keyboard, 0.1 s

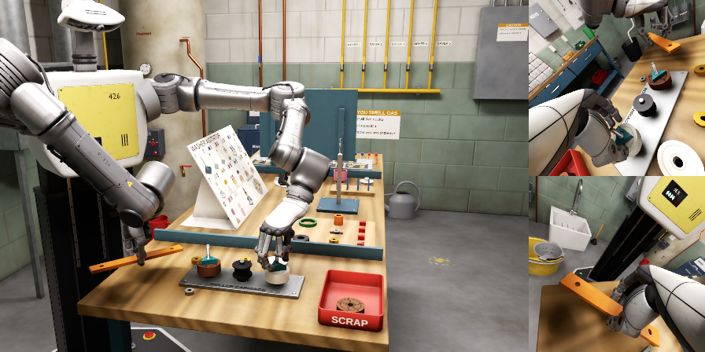R -306 471 1009, 0 100 0, -53 0 85, 23, tips 15 31 134, 26 69 135, 7 70 135, -11 47 60. L 23 474 991, 0 100 0, 68 0 73, 43, tips 14 -22 134, 25 -80 135, 7 -81 135, -11 -44 72. Base. Camera 1324, 0 26 96, 100 1 0

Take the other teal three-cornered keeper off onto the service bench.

R> x15 L> a7 r10 w2 x1
